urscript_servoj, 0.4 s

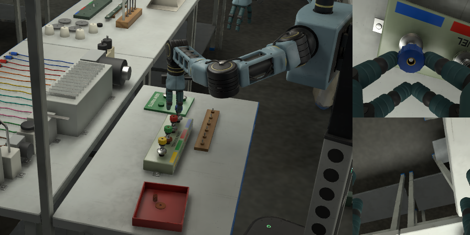R joints 112 55 -94 111 -73 98 148, 426 -204 284, 0 0 -100, 0 100 0, 112, tips 19 -66 131, 19 66 131, -19 66 131, -19 -66 131. L joints 67 65 -74 107 -101 88 163, 452 298 101, 0 0 -100, -54 84 0, 22, tips 18 19 130, 19 -19 131, -19 -5 126, -19 7 126. Torso joints 749. Base. Camera -331 1830 981, 40 -79 -47, -88 -48 6
servoj([1.9532, 0.9540, -1.6387, 1.9440, -1.2750, 1.7162, 2.5751]) # right
rq_move(0) # right
set_thumb([0.019, -0.066, 0.131]) # right
set_index([0.019, 0.066, 0.131]) # right
set_middle([-0.019, 0.066, 0.131]) # right
set_ring([-0.019, -0.066, 0.131]) # right
servoj([1.1694, 1.1428, -1.2976, 1.8703, -1.7555, 1.5286, 2.8466]) # left
rq_move(206) # left
set_thumb([0.018, 0.019, 0.130]) # left
set_index([0.019, -0.019, 0.131]) # left
set_middle([-0.019, -0.005, 0.126]) # left
set_ring([-0.019, 0.007, 0.126]) # left
set_torso([0.749])
set_base([0.000, 0.000, 0.0000])

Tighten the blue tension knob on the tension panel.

servoj([1.9537, 0.9554, -1.6385, 1.9461, -1.2749, 1.7162, 2.5759]) # right
servoj([1.1873, 1.0971, -1.3158, 1.8750, -1.7629, 1.5392, 1.8901]) # left
rq_move(241) # left
set_thumb([0.018, 0.004, 0.125]) # left
set_index([0.019, 0.004, 0.122]) # left
set_middle([-0.019, 0.005, 0.122]) # left
set_ring([-0.019, -0.004, 0.122]) # left
set_base([0.000, 0.000, -0.0004])
